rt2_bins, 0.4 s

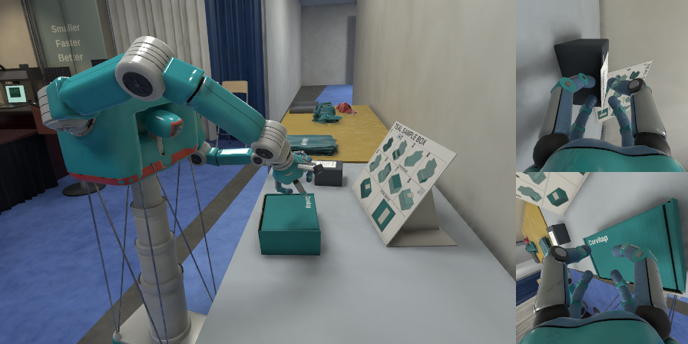R 573 -40 979, 13 65 -74, -78 -39 -48, 44, tips 0 -29 123, 28 0 124, 0 28 123, -29 0 123. L 483 447 876, 98 13 -13, 0 71 71, 26, tips 0 19 124, 22 0 123, 0 -20 124, -22 0 123. Base. Camera 793 -850 1319, -36 87 -34, 93 37 -5

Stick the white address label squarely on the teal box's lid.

0 128 128 128 128 128 128 196 128 132 128 123 128 127 128 123 127 132 128 128 128 128 128 128 128 128 238 128 122 128 124 128 128 128 133 128 132 128 128 128 128 128
